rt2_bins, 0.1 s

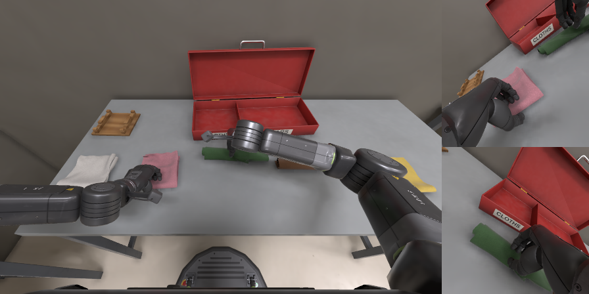R 473 -37 905, 1 7 -100, 100 0 1, 18, tips 15 30 124, 21 63 126, 4 63 125, -13 64 121, -28 66 110. L 345 223 878, 14 -7 -99, -99 0 -14, 31, tips 15 -25 124, 21 -70 126, 4 -71 126, -12 -71 122, -27 -73 109. Base. Head 0 49. Camera 83 1 1398, 64 0 -77, 0 -100 0

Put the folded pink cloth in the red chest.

0 128 128 128 128 128 128 209 128 128 128 128 128 128 128 128 128 128 128 128 128 128 128 128 128 128 127 124 128 148 128 129 128 128 128 128 128 128 128 128 128 128 128 128 128 128 128 128 128 128
